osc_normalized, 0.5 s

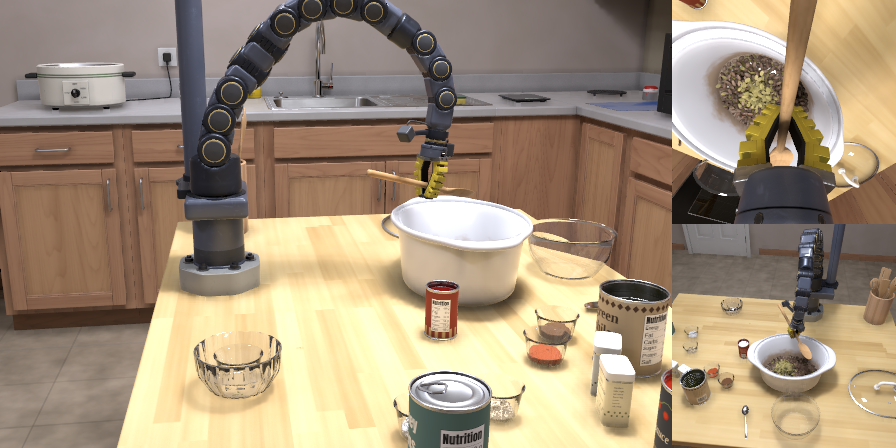R 402 -73 944, -16 -10 -98, -53 85 0, 0. Camera 42 -1417 1256, 13 96 -27, 99 -14 0

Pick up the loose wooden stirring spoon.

[0.048, -0.229, -0.236, -0.200, 0.322, -0.043, 1.00]
